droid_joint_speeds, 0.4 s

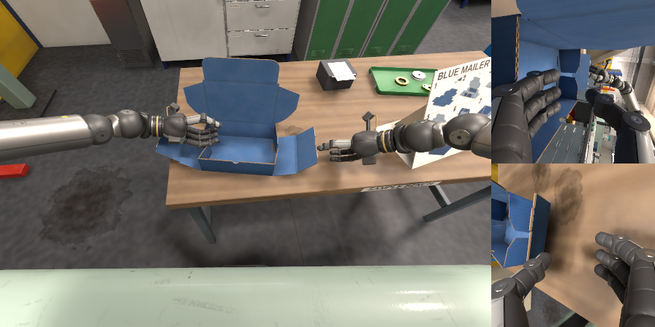R joints 96 76 -124 109 -23 17 -150, 518 -272 56, 33 64 -69, 19 -76 -62, 54, tips 0 -37 145, 23 35 146, 0 35 147, -23 35 146. L joints 82 55 -117 97 6 35 -118, 558 90 110, 15 -95 -29, -4 -30 95, 30, tips 0 25 145, 23 -25 147, 0 -23 146, -23 -23 147. Torso joints 698. Base. Head -1 58. Camera 121 -2 610, 53 0 -85, -1 -100 0

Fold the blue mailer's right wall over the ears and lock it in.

[-0.03, -0.20, 0.15, 0.20, 0.04, -0.23, 0.29, 0.57, 0.000, 0.000, 0.000, 0.000, 0.000, 0.000, 0.000, 0.000, 0.000, 0.000, 0.000, 0.000, 0.00, 0.00, 0.00, 0.01, 0.00, 0.00, 0.00, 0.76, 0.000, 0.000, 0.000, 0.000, 0.005, -0.002, 0.000, 0.000, 0.000, 0.000, 0.000, 0.000, 0.000, 0.000, 0.000, 0.000, 0.00, 0.00]
